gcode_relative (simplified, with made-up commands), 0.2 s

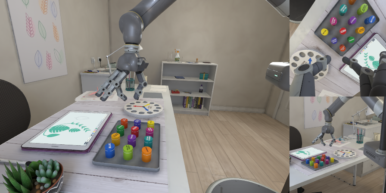R 655 256 146, 2 5 -100, 45 89 5, 33, tips 0 -33 175, 30 123 159, 0 24 176, -30 123 159. Base. Camera 323 730 323, 46 -84 -30, -87 -49 3

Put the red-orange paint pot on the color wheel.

G91 G1 X5.6 Y12.3 Z-24.7 A-0.2 B0.4 C-1.9 S41.7
